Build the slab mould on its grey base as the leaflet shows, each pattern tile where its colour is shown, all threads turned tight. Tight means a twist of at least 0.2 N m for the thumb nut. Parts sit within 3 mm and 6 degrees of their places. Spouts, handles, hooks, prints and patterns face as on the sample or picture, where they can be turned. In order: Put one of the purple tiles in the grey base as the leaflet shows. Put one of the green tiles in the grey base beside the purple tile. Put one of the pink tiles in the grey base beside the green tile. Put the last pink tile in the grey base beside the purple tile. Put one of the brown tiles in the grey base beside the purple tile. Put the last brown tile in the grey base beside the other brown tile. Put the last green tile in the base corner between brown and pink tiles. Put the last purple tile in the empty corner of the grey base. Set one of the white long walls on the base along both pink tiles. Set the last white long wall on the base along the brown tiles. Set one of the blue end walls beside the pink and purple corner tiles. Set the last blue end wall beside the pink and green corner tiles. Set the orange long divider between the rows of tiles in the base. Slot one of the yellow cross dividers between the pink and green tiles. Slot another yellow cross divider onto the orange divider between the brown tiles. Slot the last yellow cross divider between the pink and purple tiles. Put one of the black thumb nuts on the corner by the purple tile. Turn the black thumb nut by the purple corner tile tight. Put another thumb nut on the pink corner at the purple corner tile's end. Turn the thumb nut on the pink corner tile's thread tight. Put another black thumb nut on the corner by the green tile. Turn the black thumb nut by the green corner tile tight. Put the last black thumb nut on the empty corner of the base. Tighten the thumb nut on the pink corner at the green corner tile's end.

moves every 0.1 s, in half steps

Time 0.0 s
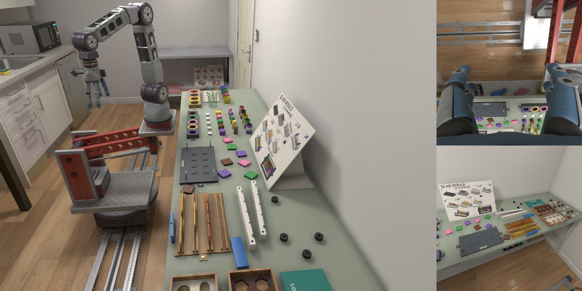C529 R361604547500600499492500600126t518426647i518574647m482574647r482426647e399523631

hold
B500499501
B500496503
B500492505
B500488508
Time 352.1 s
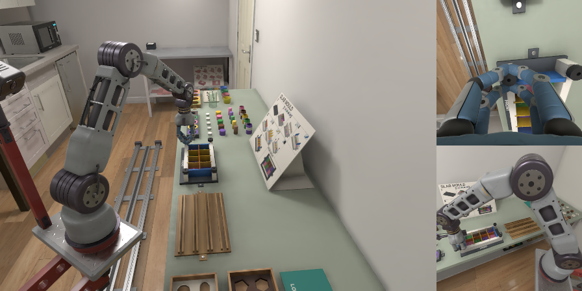C529 R460657544500600501600500491000t519496646i518504645m482504645r482497645e422544472

R500498500500620500500
R500498500500620500500
R499498502500620500500
R499498502500620500500
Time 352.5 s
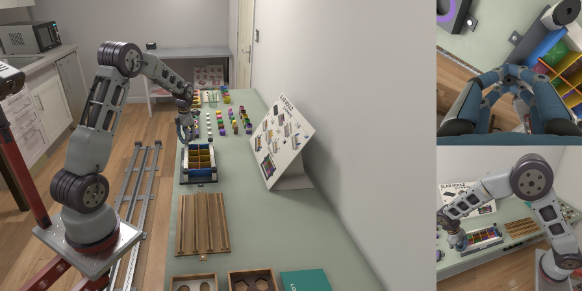C529 R460657544500600501560501420000t519496645i518503645m482504645r482497645e422544472

R500498500500618500500
R500498500500618500500
R500498500500612500500
R500498500500574500500
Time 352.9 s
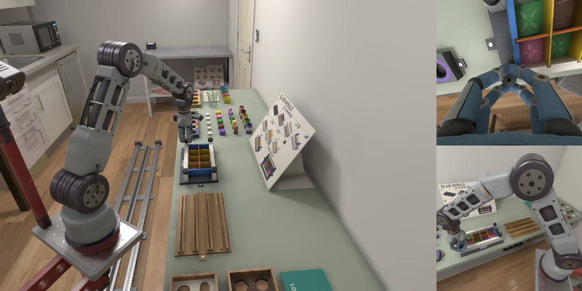C529 R460657544500600501483501401000t519496645i518503645m482504645r482497645e422544472

R500498500500532500500
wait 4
R500496500
hold
hold
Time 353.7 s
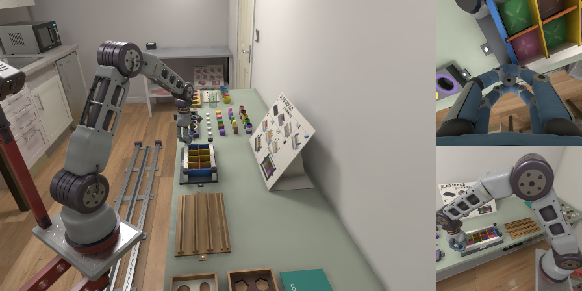C529 R460657544500600501470501405000t519496645i518504645m482504645r482497645e422544472

R500496500500496500500t499517490i500475485m500475485
R500496500500486500500t499511494i500483490m500482490r500517490
R500496500500448500500t499500499i500497498m500497498r500502498
R500496500500408500500t499491501i500509501m500509501r500491501
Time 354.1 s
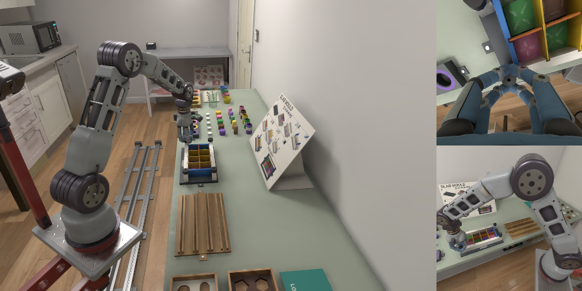C529 R460657544500600501484501401000t519496645i518503645m482503645r482497645e422544472

R500496500500386500500t499490502i500510502m500511502r500489502
R500496500500380500500t499490502i500510501m500512502r500489502
R500500500500380500500t500495501i500507501m500508502
R500502500500380500500t500499500i500502500m500502500r500498500
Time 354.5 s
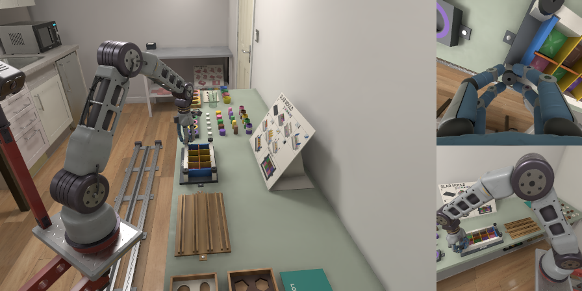C529 R460656544500600501561500421013t518485647i518514647m482515647r482485647e422544472

R500502500500380500500t500501500i500499500m500499500r500501500
R500500500500380500500
R500500500500380500500t500501500
R500500500500380500500m500499500
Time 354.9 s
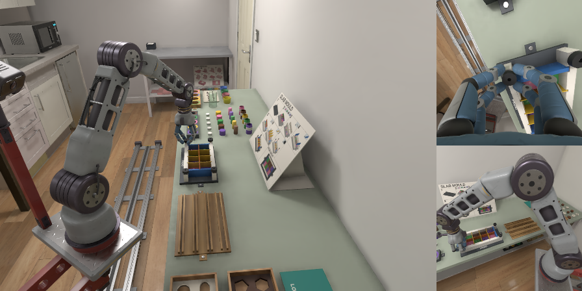C529 R460656544500600501600500492011t518486647i518514647m482514647r482486647e422544472

R500500500500380500500
R500500500500382500500
R500500500502382501500
R500500500502380501500
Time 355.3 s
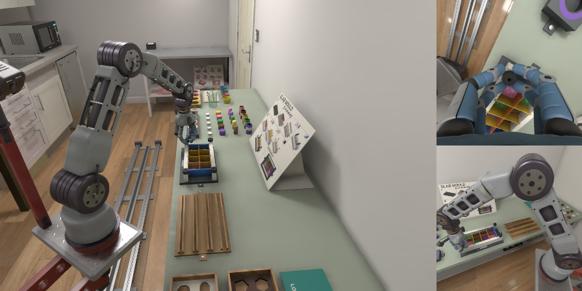C529 R459656544500600501574499568011t518486647i518514647m482514647r482486647e422544472

R501500498500380500500
R500500500500380500500
R500500500500380500500
R500500500500380500500
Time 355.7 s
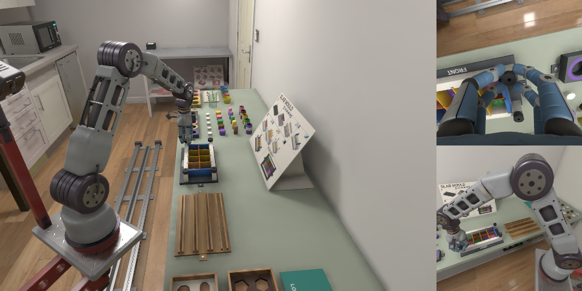C529 R459656544500600501499499600011t518486647i518514647m482514647r482486647e422544472

R500500500500380500500
R500500500500380500500
R500500500501380498500
R500500500501380498500
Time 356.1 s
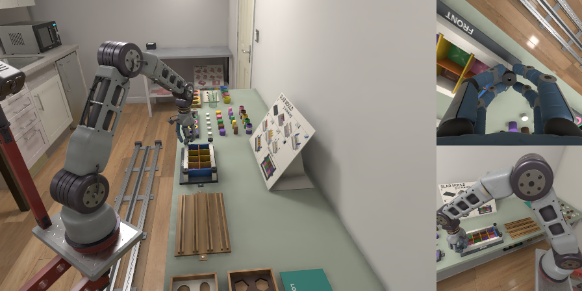C529 R460656544500600501425500566011t518486647i518514647m482514647r482486647e422544472

R500500500500380500500
R500500500500380500500
R500500500500382500500
R500500500500382500500
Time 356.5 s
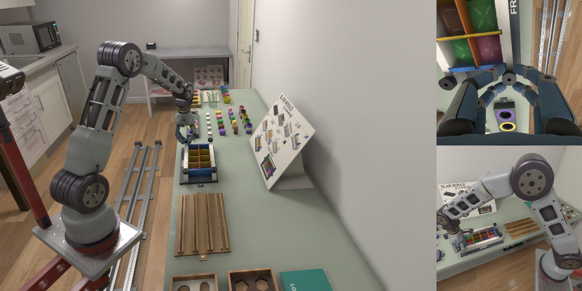C529 R460656544500600501401500489011t518486647i518514647m482514647r482486647e422544472

R500500500500380500500
R500500500500388500500
R500500500500426500500
hold
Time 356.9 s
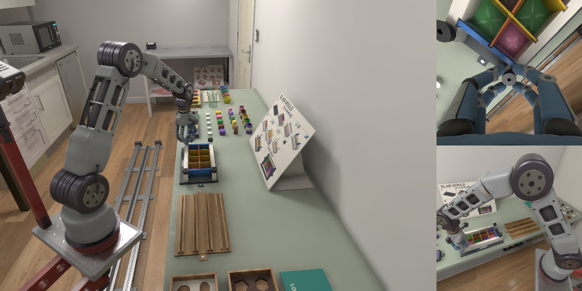C529 R460656544500600500432500426011t518486647i518514647m482514647r482486647e422544472

R500500500500494500500
hold
hold
R500500500500504500500t500504500i500497500m500496500r500504500
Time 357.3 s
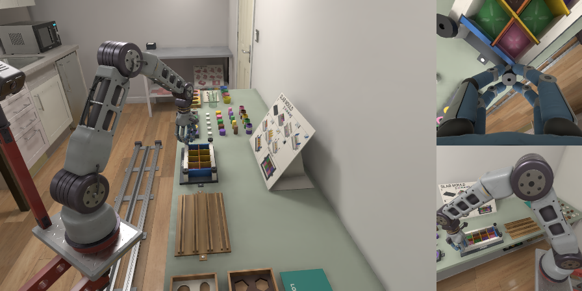C529 R460656544500600500434500424011t518486647i518514647m482514647r482486647e422544472

R500500500500516500500t500505500i500495500m500495500r500505500
R500500500500552500500t500506500i500495500m500495500r500505500
R500500500500592500500t500506500i500495500m500495500r500506500
R500500500500614500500t500501500i500495500m500497500r500506500
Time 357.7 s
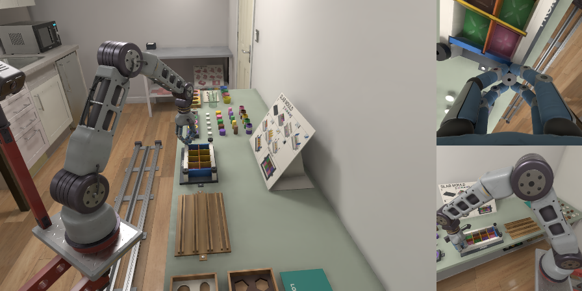C529 R460656544500600500413500450000t518492647i518508647m482509647r482492647e422544472

R500500500500620500500t500505497i500494497m500493497r500506497
R498500499500620500500t500514493i500483491m500481491r500517491
R498500499500620500500t500521489i500474485m500472484r500526484
R500498500500620500500t500521489i500472484m500471483r500528483
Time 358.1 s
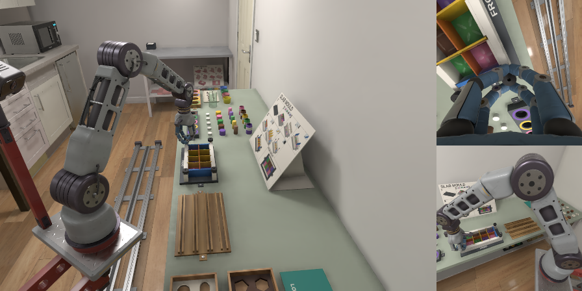C529 R460657544500600501409500540000t519495646i518505646m482504645r482497645e422544472

R500498500500620500500
R500498500499620502500r500525484
R500498500499620502500i500473483
R498498499500620500500
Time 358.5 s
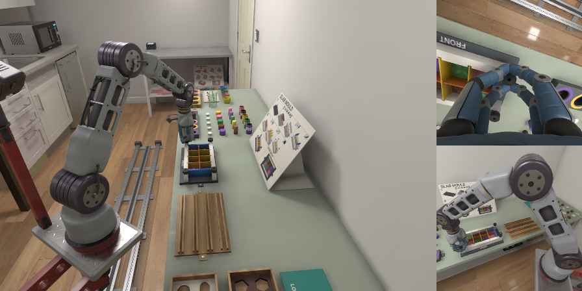C529 R460657544500600500469499595000t519495646i518505646m482504646r482497645e422544472

R498498499500620500500
R498498499500620500500
R500498500500620500500
R500498500500620500500
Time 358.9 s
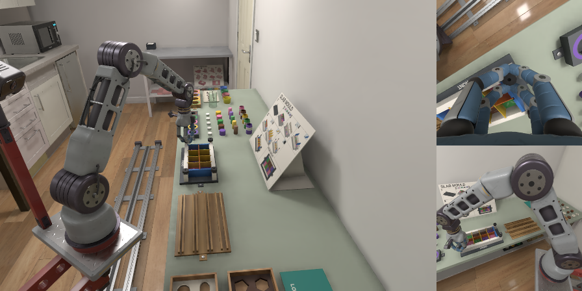C529 R460657544500600501549499587000t519495646i518505646m482504646r482497645e422544472

R498498499500620500500
R498498499500620500500
R500498500500620500500
R500498500500620500500
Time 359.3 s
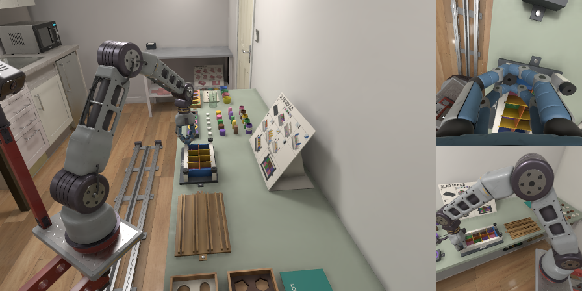C529 R460657544500600501595500532000t519495646i518505646m482505646r482497645e422544472

R500498500500620500500
R500498500500620500500
R500498500500620500500
R500498500500620500500
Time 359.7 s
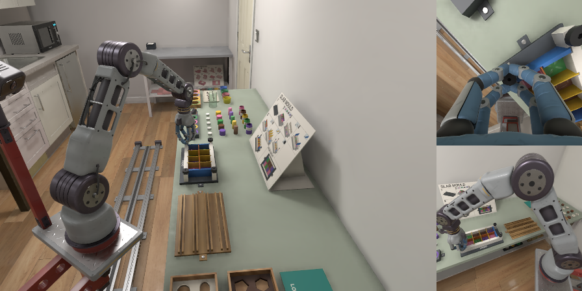C529 R460657544500600501582500442000t519495646i518505646m482504646r482498645e422544472

R500498500500620500500r500524485
R500498500500620500500
R500498500499620502500
R500498500499620502500
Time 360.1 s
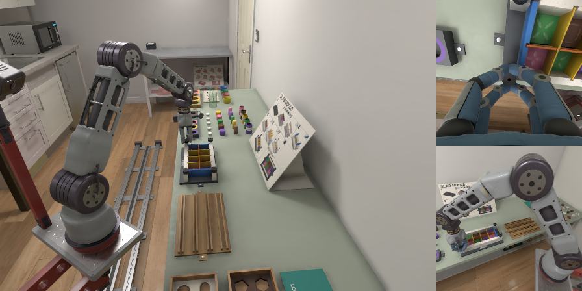C529 R460657544500600501512501401000t519495646i518505646m482504646r482498645e422544472

R500498500500612500500
R500498500500572500500
R500496500500530500500
hold
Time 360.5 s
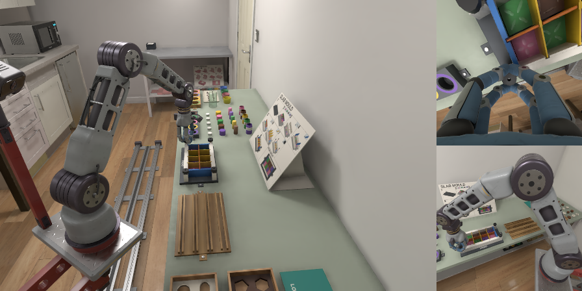C529 R460657544500600501470501405000t519495646i518505646m482504646r482498645e422544472

hold
hold
R500498500500496500500t500517490i500476485m500477485r500521487
R500498500500486500500t500507495i500488493m500489493r500509494
R500498500500448500500t499496499i500503499m500504499r500494500
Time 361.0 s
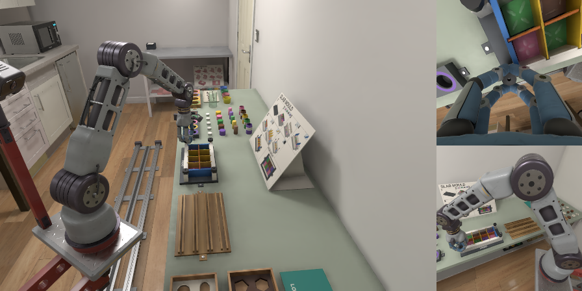C529 R459657544500600501477501403000t519495646i518506646m482503645r482497644e422544472

R500496500500408500500t499492501i500508501m500510501r500489502
R500496500500386500500m500512502r500488502
R500498500500382500500t500494501i500506501m500511502r500490502
R498502499500380500500i500502500m500505501r500496501
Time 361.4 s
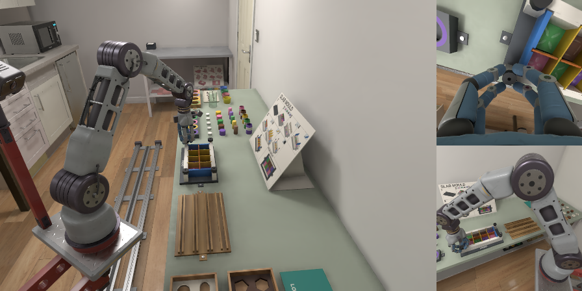C529 R460656544500600500543500410010t518487647i518513647m482514646r482486646e422544472

R498502499502380501500t500499500m500500501r500500501
R500500500502380501500m500498500r500502500
R501500498500380500500
R500500500500380500500
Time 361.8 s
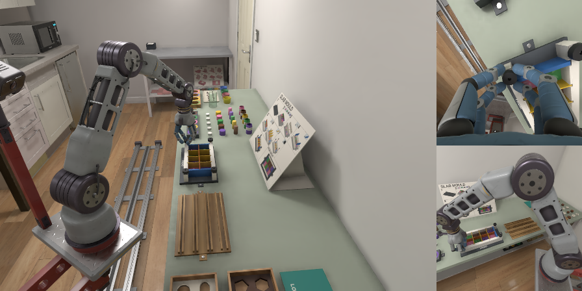C529 R459656544500600501598500481011t518486647i518514646m482514647r482486647e422544472

R500500500500380500500
R500500500500380500500
R500500500500380500500
R500500500500380500500
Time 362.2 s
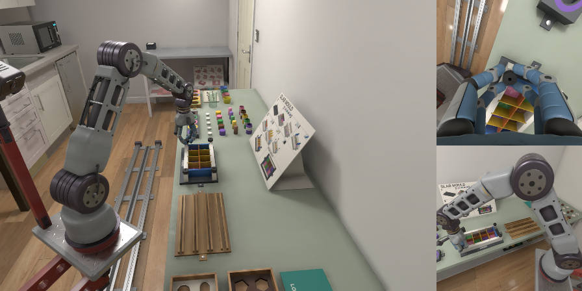C529 R459656544500600501580500560011t518486647i518514646m482514647r482486647e422544472

R500500500500380500500
R500500500500380500500
R500500500500382500500
R500500500502382501500
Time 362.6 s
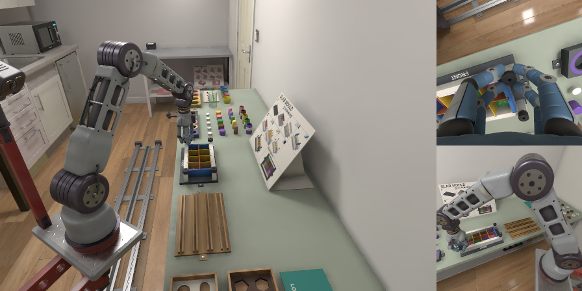C529 R459656544500600500510500600011t518486647i518514646m482514647r482486647e422544472

R500500500502380501500
R500500500500380500500
R500500500500380500500
R500500500500380500500
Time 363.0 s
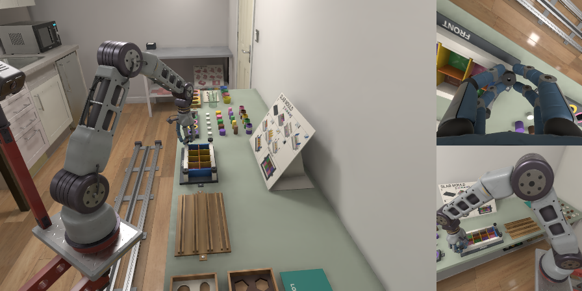C529 R459656544500600501432499574011t518486647i518514646m482514647r482486647e422544472

R500500500500380500500
R500500500501380498500
R500500500501380498500
R500500500500380500500
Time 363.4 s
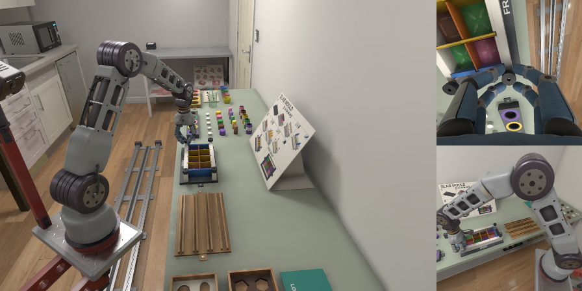C529 R459656544500600501400500499011t518486647i518514646m482514647r482486647e422544472

R500500500500380500500
R500500500500380500500
R500500500500388500500
R500500500500428500500
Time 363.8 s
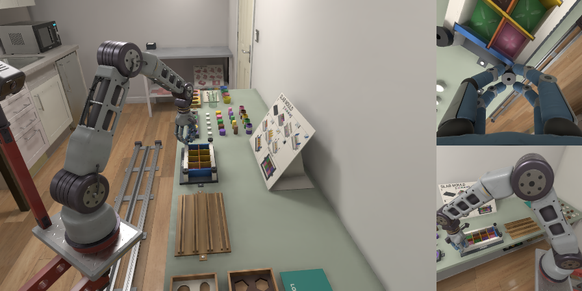C529 R459656544500600500430500428011t518486647i518514646m482514647r482486647e422544472

R500500500500470500500
hold
hold
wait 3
R500502500
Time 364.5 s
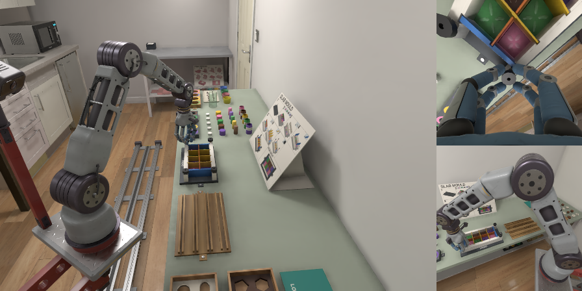C529 R459656544500600500434500425011t518486647i518514646m482514647r482486647e422544472

hold
hold
hold
R500500500500504500500t500502500i500499500m500498500r500502500
R500500500500514500500t500505500i500495500m500495500r500505500
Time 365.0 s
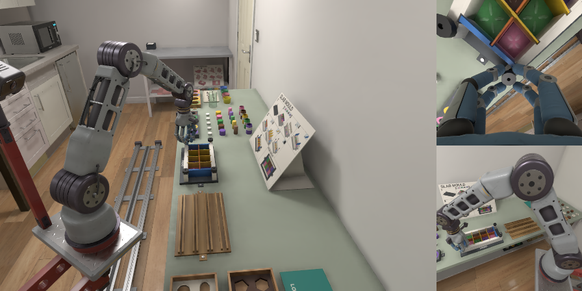C529 R459657544500600500434500425011t518486647i518514646m482514647r482486647e422544472

R500500500500552500500t500505500m500495500r500505500
R500500500500592500500t500505500i500495500m500495500r500505500
R500500500500614500500t500501500i500495500m500495500r500505500
R500500500500618500500i500495500m500495500r500505500
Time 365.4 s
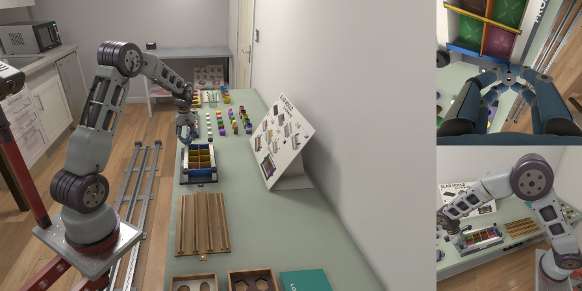C529 R459657544500600501405500469001t518491647i518508647m482508647r482493647e422544472

R500500500500620500500t500506498i500494497m500493497r500507497
R500500500500620500500t500515494i500484491m500482491r500517491
R500500500500620500500t500521489i500474484m500473483r500526483
R500500500499620502500t500520489i500473484m500472483r500528483
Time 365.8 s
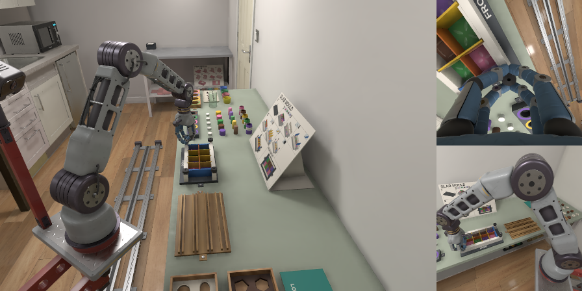C529 R459657544500600501413500550000t519495646i518505646m482506646r482495646e422544472

R500498500499620502500r500527483
R498498499500620500500
R498498499500620500500
R498498499500620500500
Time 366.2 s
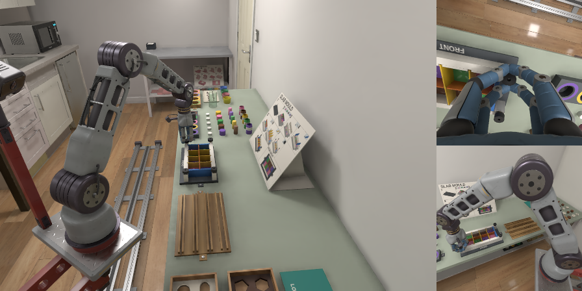C529 R460657544500600501478499598000t519495646i518505646m482504645r482497645e422544472

R498498499500620500500
R498498499500620500500
R498498499500620500500
R498498499500620500500
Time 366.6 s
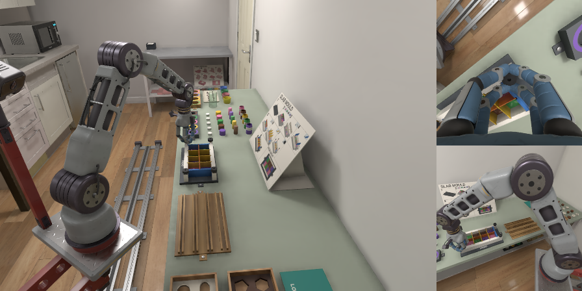C529 R460657544500600501558499582000t519495646i518505646m482505646r482497645e422544472

R498498499500620500500r500524485
R498498499500620500500
R498498499500620500500m500473483
R498498499500620500500
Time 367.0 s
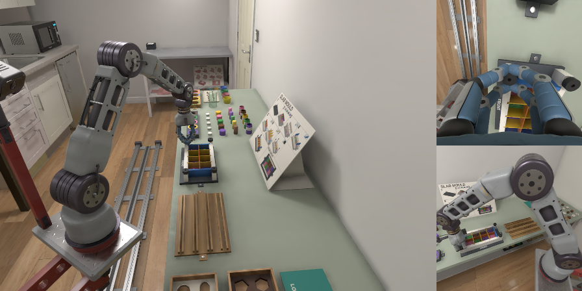C529 R459657544500600501599500512000t519495646i518505646m482505646r482497645e422544472

R498498499500620500500
R500498500500620500500
R500498500500620500500
R498498499500620500500
